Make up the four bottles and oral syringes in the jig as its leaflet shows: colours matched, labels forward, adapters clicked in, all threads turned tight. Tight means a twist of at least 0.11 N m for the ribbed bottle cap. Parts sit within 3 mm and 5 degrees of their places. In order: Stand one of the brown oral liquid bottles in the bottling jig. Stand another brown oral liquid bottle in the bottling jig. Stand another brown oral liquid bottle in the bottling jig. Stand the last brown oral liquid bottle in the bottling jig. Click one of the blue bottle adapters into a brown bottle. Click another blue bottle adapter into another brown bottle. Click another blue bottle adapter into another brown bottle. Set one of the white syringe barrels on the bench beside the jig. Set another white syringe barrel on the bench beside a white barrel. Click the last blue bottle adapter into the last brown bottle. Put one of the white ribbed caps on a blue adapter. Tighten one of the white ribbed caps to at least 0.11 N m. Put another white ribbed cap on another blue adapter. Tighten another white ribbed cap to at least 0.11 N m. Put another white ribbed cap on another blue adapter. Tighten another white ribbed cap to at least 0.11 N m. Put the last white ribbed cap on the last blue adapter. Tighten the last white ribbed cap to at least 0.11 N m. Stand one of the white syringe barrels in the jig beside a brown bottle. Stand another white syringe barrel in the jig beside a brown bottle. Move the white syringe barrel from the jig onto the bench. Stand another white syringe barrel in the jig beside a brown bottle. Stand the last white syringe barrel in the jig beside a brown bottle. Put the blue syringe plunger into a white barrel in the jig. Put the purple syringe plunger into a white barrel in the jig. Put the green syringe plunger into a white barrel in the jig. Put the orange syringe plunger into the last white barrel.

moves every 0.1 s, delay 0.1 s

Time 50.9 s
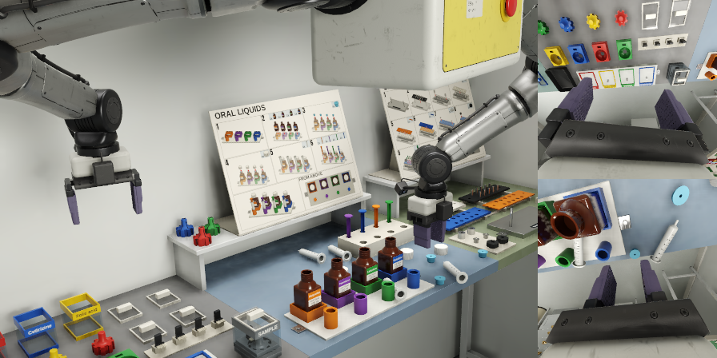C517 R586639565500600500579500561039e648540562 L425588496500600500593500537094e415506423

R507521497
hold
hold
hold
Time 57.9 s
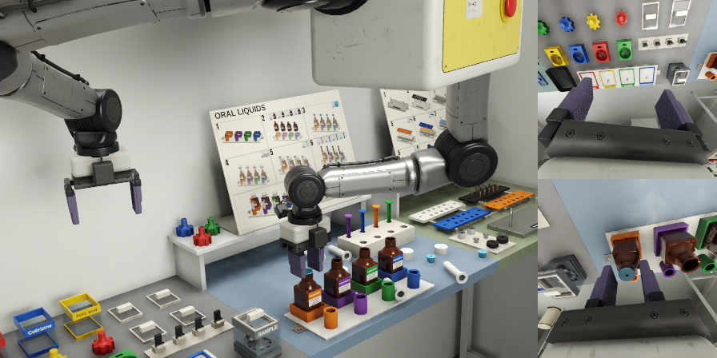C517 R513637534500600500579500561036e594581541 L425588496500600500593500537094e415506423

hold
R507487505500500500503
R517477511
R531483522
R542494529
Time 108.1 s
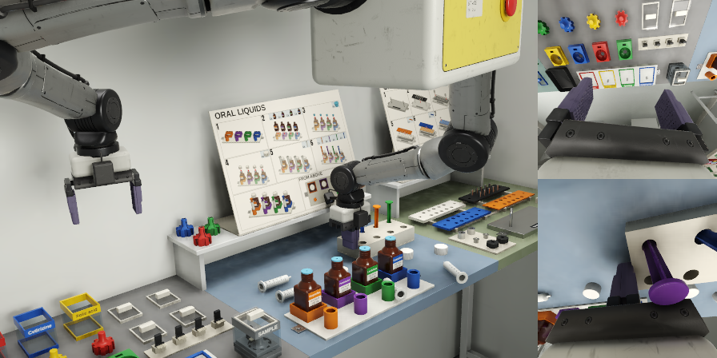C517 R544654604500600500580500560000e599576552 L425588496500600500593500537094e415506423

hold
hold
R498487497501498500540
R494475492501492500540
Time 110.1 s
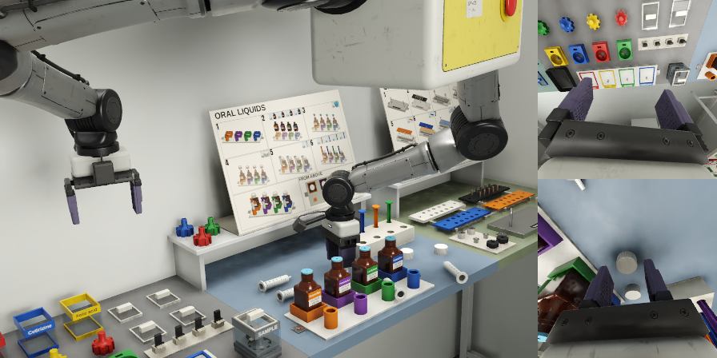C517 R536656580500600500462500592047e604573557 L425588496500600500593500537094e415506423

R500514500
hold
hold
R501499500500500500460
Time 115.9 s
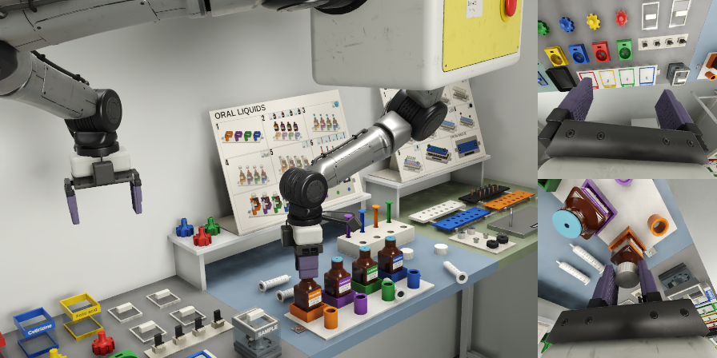C517 R513637534500600500507500400031e579565573 L425588496500600500593500537094e415506423

R500502500500558500500
R500502501500560500500
R499502501500560500500
R500502501501560500500e515517468
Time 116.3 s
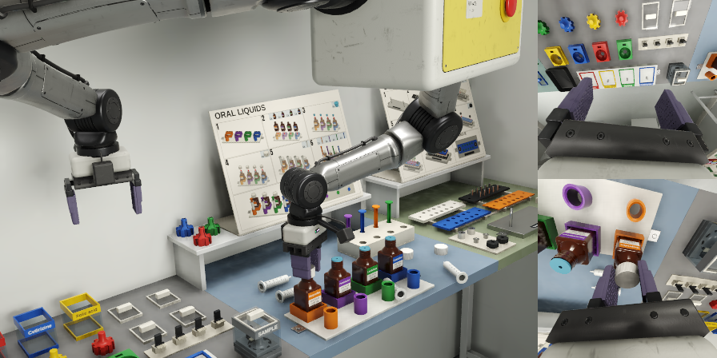C517 R513638534500600499431500428031e586572564 L425588496500600500593500537094e415506423

R500502501501561500500
R500502501500561500500
R500502501500561500500
R500502501501560500500
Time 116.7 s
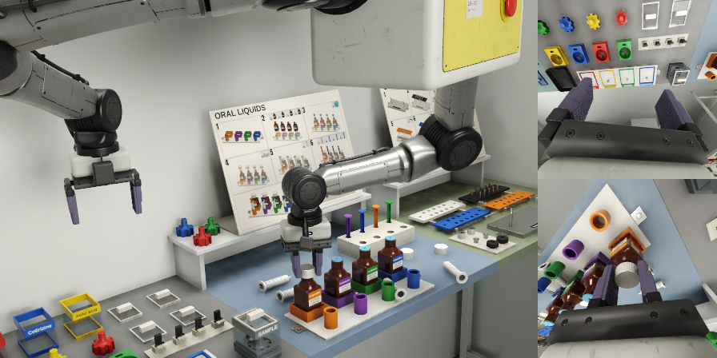C517 R513638534500600499400500508031e592578549 L425588496500600500593500537094e415506423

R501502501501560500500e507513457
R501502501500561500500
R501502501500561500500
R501502501500561500500
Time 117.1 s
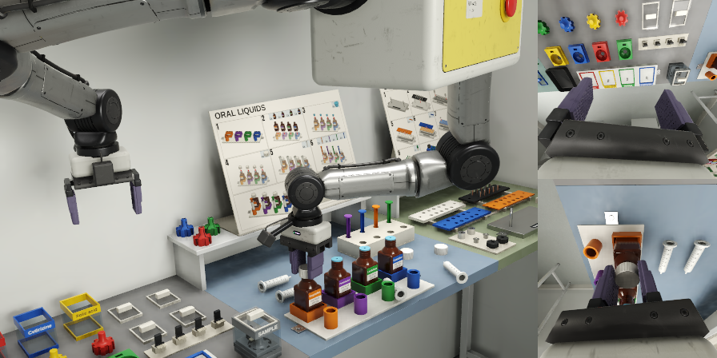C517 R513638534500600500443500582031e594583531 L425588496500600500593500537094e415506423

R501502501500560500500
R501502500500560500500
R501502500500561500500
R500502500500561500500
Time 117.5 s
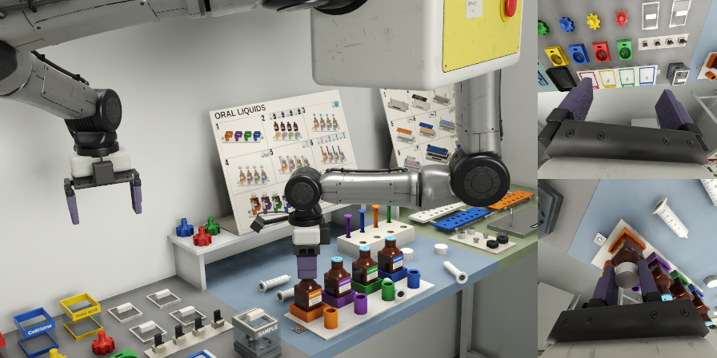C517 R513638534500600500527500596031e591584511 L425588496500600500593500537094e415506423

R500502500500560500500
R500502500500561500500
R501502500500561500500e483494470
R501502500500561500500e494497489
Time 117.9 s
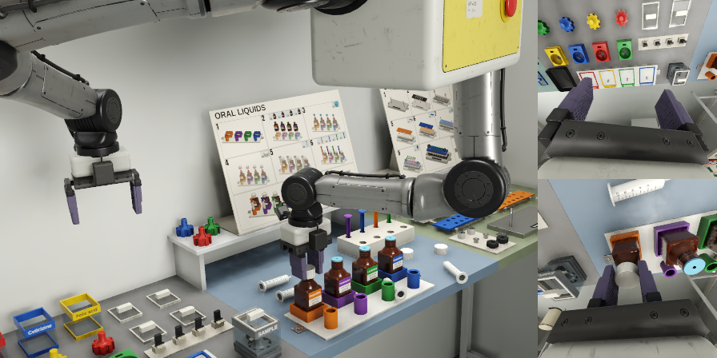C517 R513638533500600500591500540031e583582493 L425588496500600500593500537094e415506423

R501502500500561500500e500500500
R500502500500560500500e501500501
R500502500500560500500e500500499
R500502500500561501500e501500501
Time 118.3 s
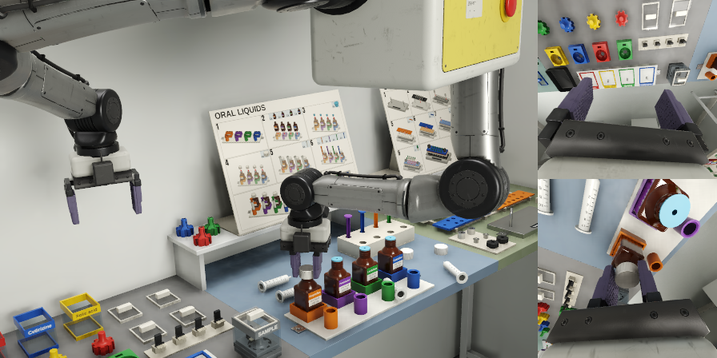C517 R513638533501600500589500455031e583582493 L425588496500600500593500537094e415506423

R500502500500561500500e501500501
R499502500500559500500e499500500
R499502500500556500500e500500500
R499502500500549501500e502501503
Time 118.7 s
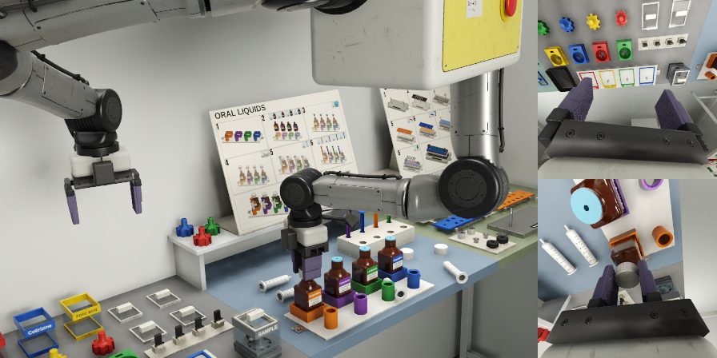C517 R513638533501600500533500406031e583582493 L425588496500600500593500537094e415506423

R499502501500530501500e502501503
hold
hold
R499502500501501500500
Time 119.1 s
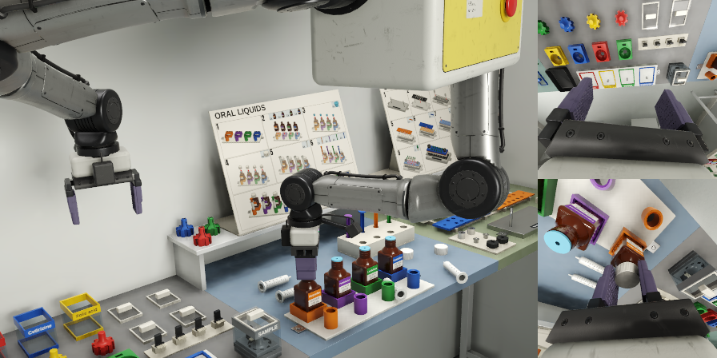C517 R513638533500600500487500401031e583582493 L425588496500600500593500537094e415506423

hold
hold
R500500500500500500500
hold
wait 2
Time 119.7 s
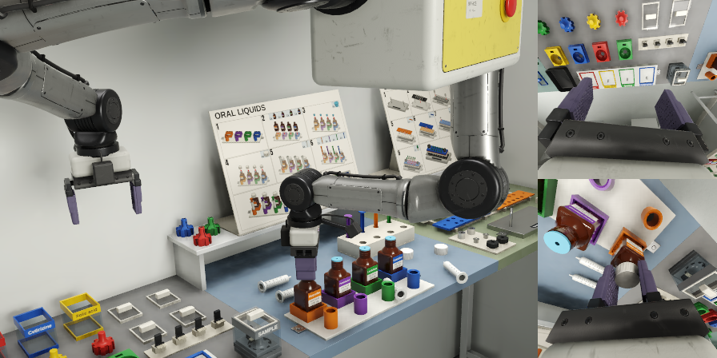C517 R513638533501600500487500401031e583582493 L425588496500600500593500537094e415506423

R500500500500500500510
hold
hold
hold
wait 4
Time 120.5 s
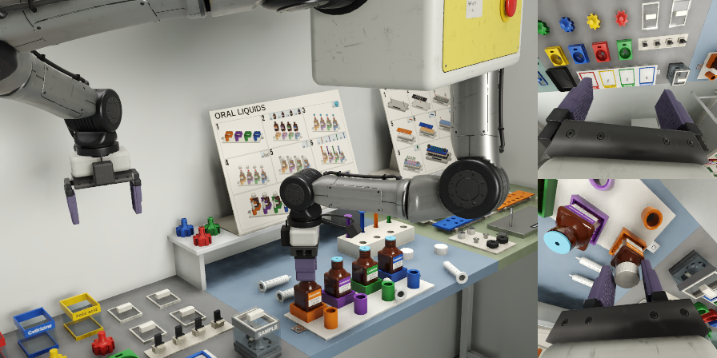C517 R513638533501600500487500401041e583582493 L425588496500600500593500537094e415506423

R500500500500498500500
R500500500500480501500
R500500501500457501500e519506533
R501500501500444500500
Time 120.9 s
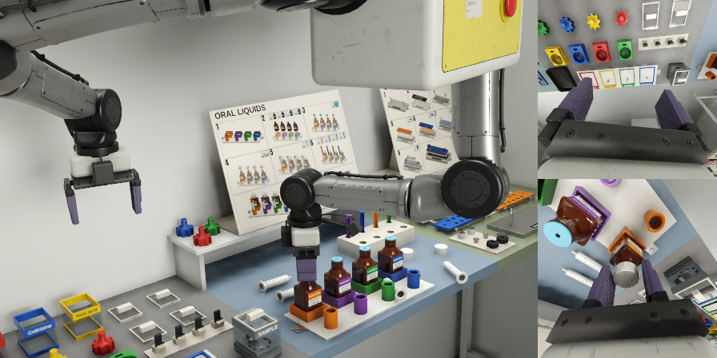C517 R513638533500600500517500402041e587583499 L425588496500600500593500537094e415506423

R500500501500441500500e520504549
R500500499500441500500
R501500500500441500500
R501500500499441500500e509497550
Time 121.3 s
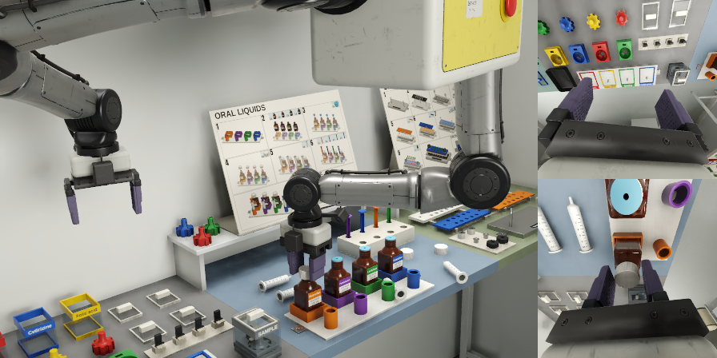C517 R513638533500600501587500450041e593584520 L425588496500600500593500537094e415506423

R500500501499441500500
R501500502500441500500
R500500500500441500500
R500500500500441500500e496488545
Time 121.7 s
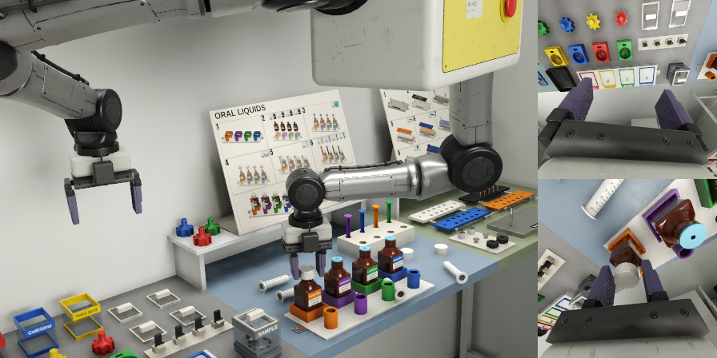C517 R513638533500600501593500536041e594581540 L425588496500600500593500537094e415506423

R500499501499442500500
R500500502499441500500
R500500500500441500500
R500500500500441500500
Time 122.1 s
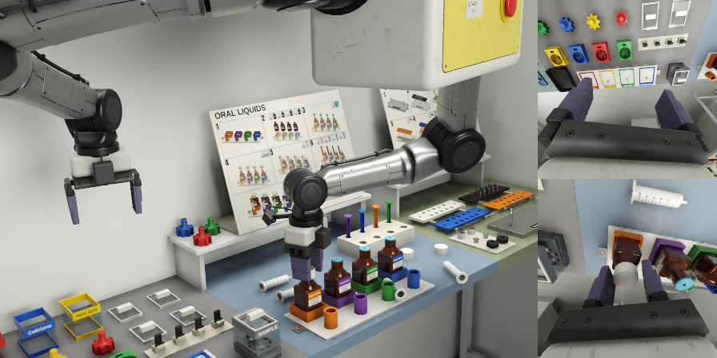C517 R513638534500600500533500595041e590575556 L425588496500600500593500537094e415506423

R500500501500442500500
R499500501500442500500
R499499500500441500500
R499499500500441500500e481482527
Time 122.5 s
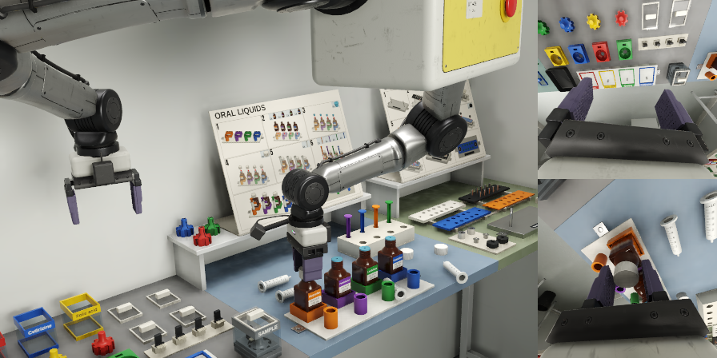C517 R513638534500600500459500591041e586571565 L425588496500600500593500537094e415506423

R499500501500440500500
R499500501500441499500
R500500500500442499500
R499500499499441500500
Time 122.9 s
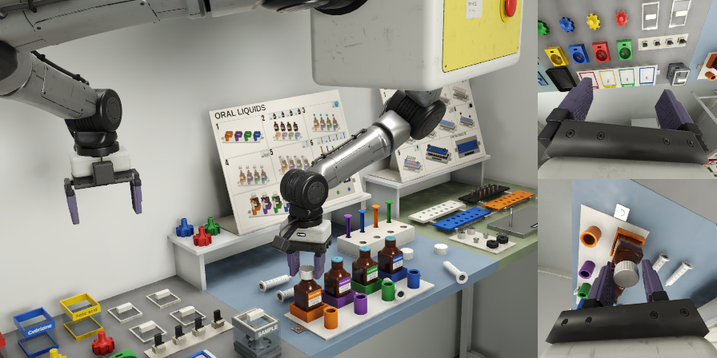C517 R513638534500600500401500516041e575562577 L425588496500600500593500537094e415506423

R499500500499441500500
R499500500500441500500
R500500499500441500500
R500499499500441500500
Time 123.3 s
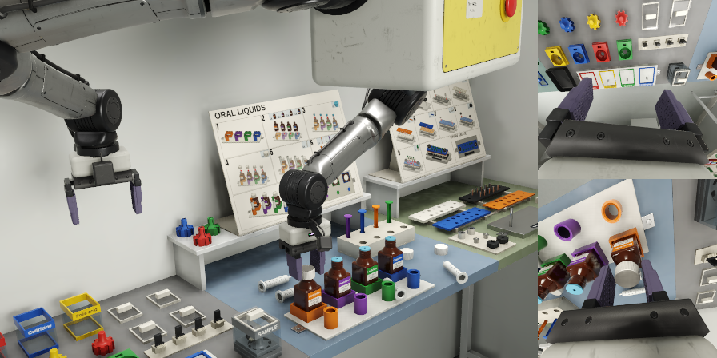C517 R513638534500600500425500434041e566554583 L425588496500600500593500537094e415506423

R500499499500441500500
R500500499500441500500
R500500499500443500460
R500500500500461500460
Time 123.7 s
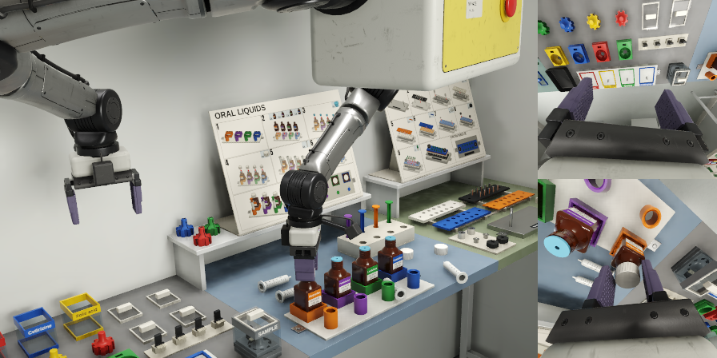C517 R513638533500600500502500400041e555547586 L425588496500600500593500537094e415506423

R500500500500484500460
R500500500500497500464
hold
R500500500
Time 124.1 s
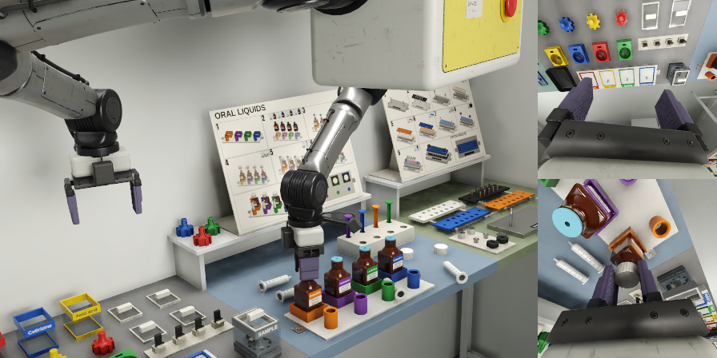C517 R513638534500600500516500401032e553545587 L425588496500600500593500537094e415506423

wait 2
R500500500499525500500
R500500500499549500500
R500500500500559500500
R500500500500559500500
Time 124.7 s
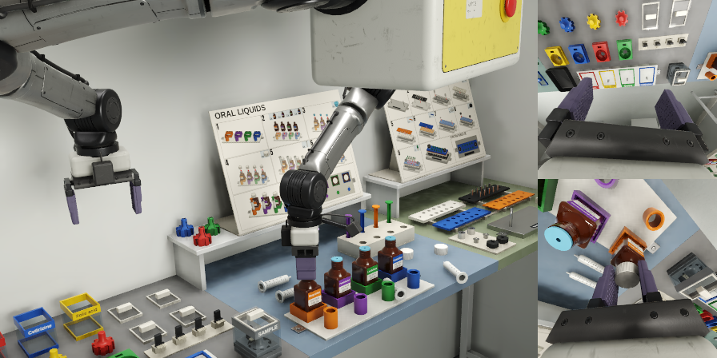C517 R513638534500600500481500402032e558549586 L425588496500600500593500537094e415506423

R500500501500560500500
R500500501500559500500
R500500501500559500500
R500500501500559500500e519515486
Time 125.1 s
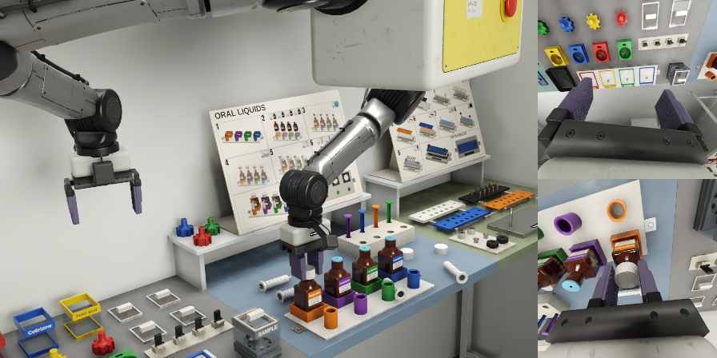C517 R513638534500600500408500461032e571559580 L425588496500600500593500537094e415506423

R500500501500560500500
R500500501500560500500
R500501500501560500500
R500500500501559500500
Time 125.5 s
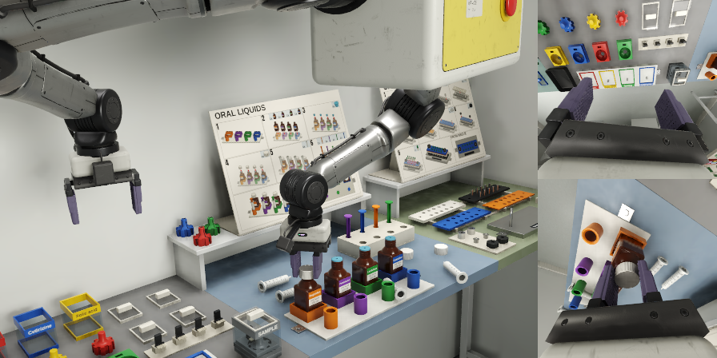C517 R513638534501600499412501547032e580565573 L425588496500600500593500537094e415506423

R500500500501559500500
R500500500500560500500
R500500500501559500500
R500500500501559500500e513514474
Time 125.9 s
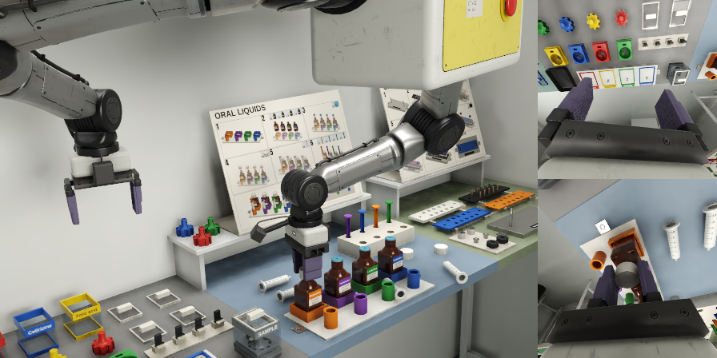C517 R513639534501600499470501595032e586571565 L425588496500600500593500537094e415506423

R500500500501559500500
R500500501500560500500
R500500500501560500500
R500500500501560500500
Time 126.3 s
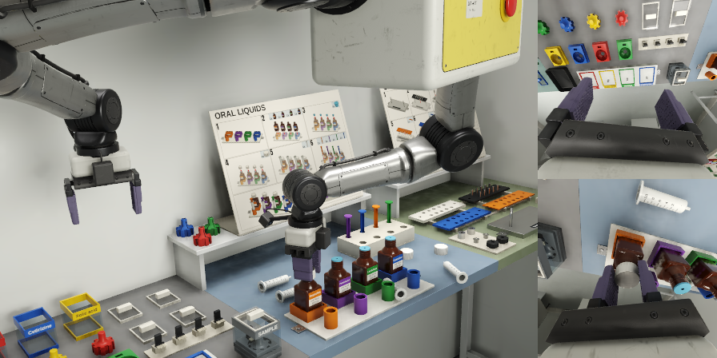C517 R513639534500600499564501577032e592579548 L425588496500600500593500537094e415506423

R500500500501559500500
R500500500500559500500e502510460
R500500500500559500500
R500500500500559499500
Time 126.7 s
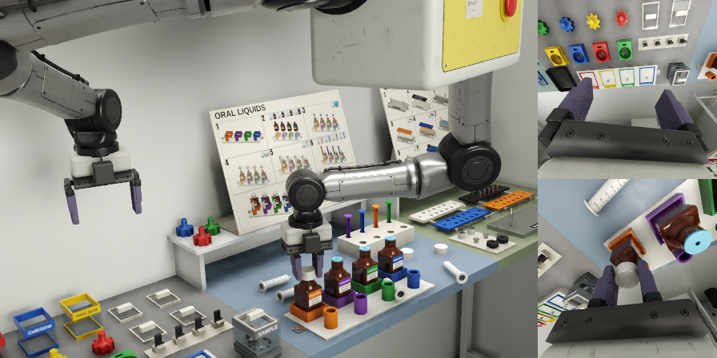C517 R513639533500600500599500511032e594582535 L425588496500600500593500537094e415506423

R500500500500559499500
R500500500500558500500e490502454
R500500500501548500500
R500500500501538499500
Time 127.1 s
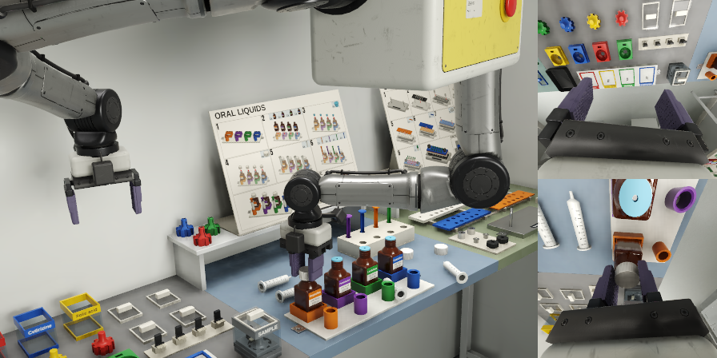C517 R513639533500600499572500431032e592584515 L425588496500600500593500537094e415506423

R500500500500534499500
R500500500500533500500e489498476
R500500500500533500500
R500500500500498500500
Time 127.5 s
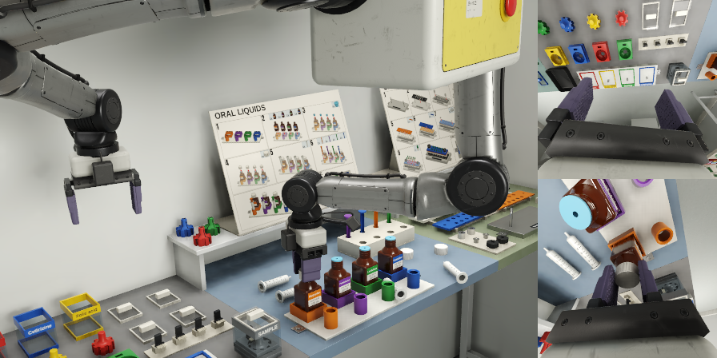C517 R513639533500600500528500404032e588584502 L425588496500600500593500537094e415506423

R499500500
hold
hold
hold
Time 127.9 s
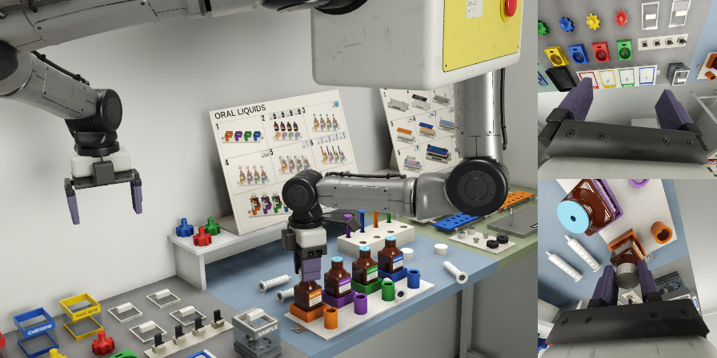C517 R513639533500600500529500404031e588584502 L425588496500600500593500537094e415506423

R499500500500505500500
R499500500500511500514
R499500500500509500500
R499500500
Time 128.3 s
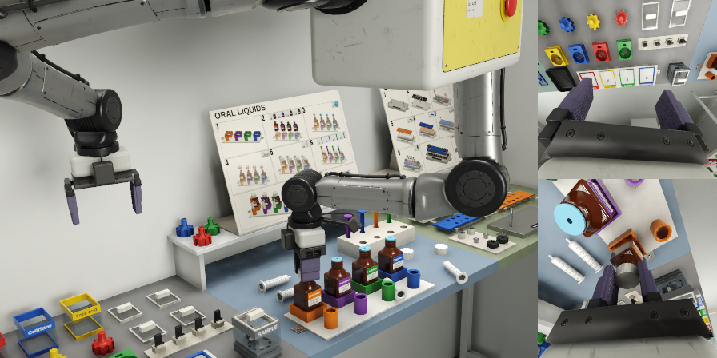C517 R513639533500600500520500402031e586583499 L425588496500600500593500537094e415506423

hold
hold
hold
hold
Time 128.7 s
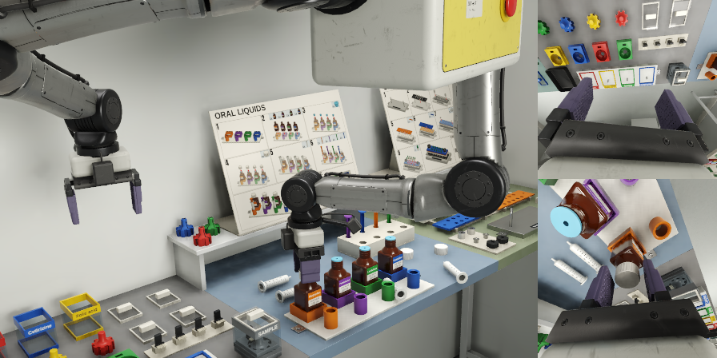C517 R513639533500600500519500402045e586583499 L425588496500600500593500537094e415506423

hold
R502486502500490500500
R506475506500478500503e515502519
R519478520501466500500e529502538
R532488532500458500500e541499552
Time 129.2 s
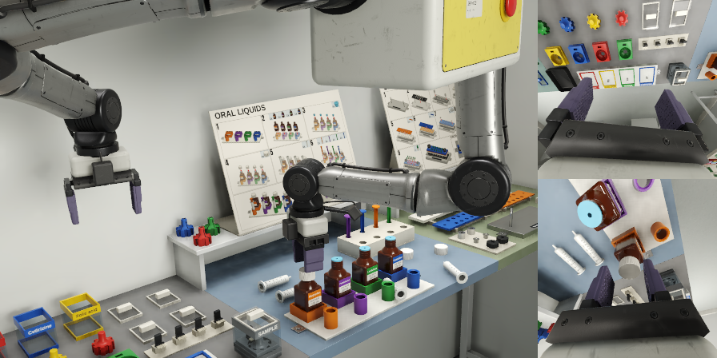C517 R516632537500600501546501411045e593584508 L425588496500600500593500537094e415506423

R540495540500453500500e547492560
R541499541500452500500e548485562
R541500541500452500500e546478561
R541500542500453500500e544472560
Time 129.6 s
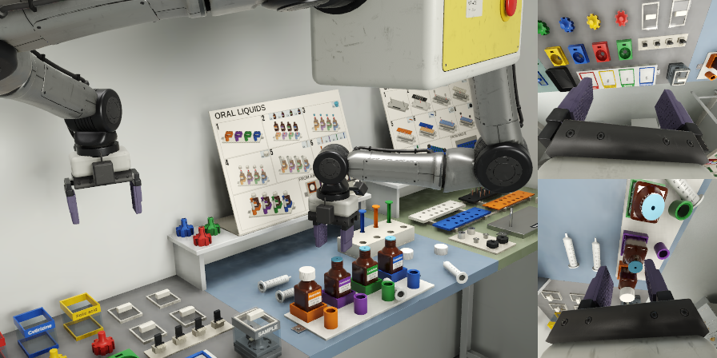C517 R531631552500600501589500454048e607581528 L425588496500600500593500537094e415506423

R542500542500452500500
R541500541500452499500
R541500541500452499500
R541500542500452500500
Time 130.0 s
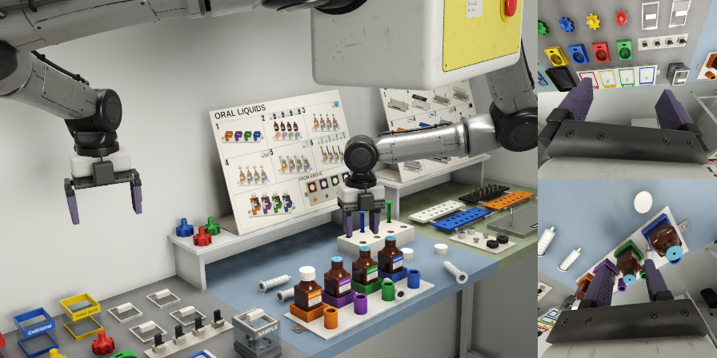C517 R550630573500600501595500532048e627562558 L425588496500600500593500537094e415506423

R541500542500452500500
R541502541500452500500
R539509539500452500500
R536518536500452500500
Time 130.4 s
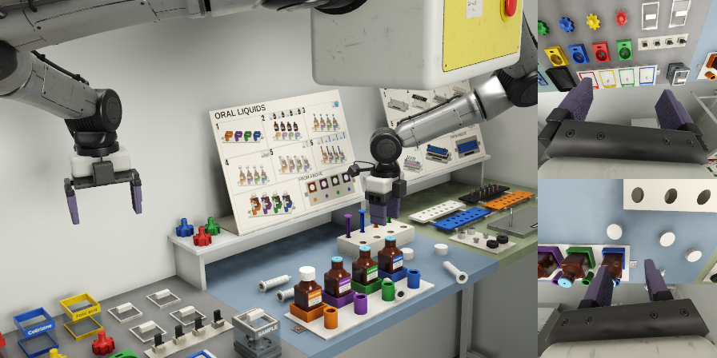C517 R567632591500600500551500586048e635544574 L425588496500600500593500537094e415506423

R530529529500456500500
R523536524501461500500
R516536516501469500500
R510529510500478499500
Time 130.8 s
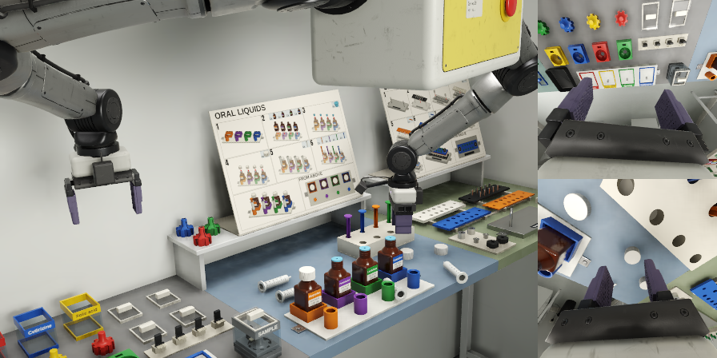C517 R577646602499600500496500600048e631544576 L425588496500600500593500537094e415506423

R504517504500488499500
R501506501
hold
hold
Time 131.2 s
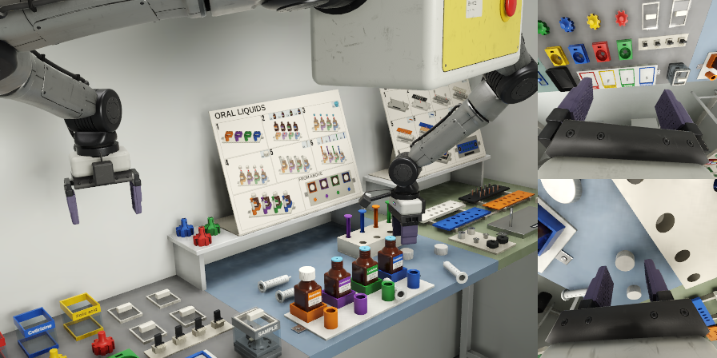C517 R579650603500600500485500599048e629546576 L425588496500600500593500537094e415506423

R502510498500501500500
R504521496
R503526496500501500500
R500523499
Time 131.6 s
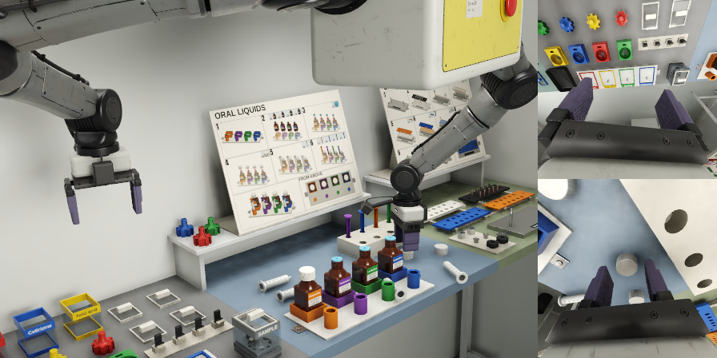C517 R580656602500600500486500599048e628549574 L425588496500600500593500537094e415506423

R499513500
R500505500
hold
R500500500500500500460
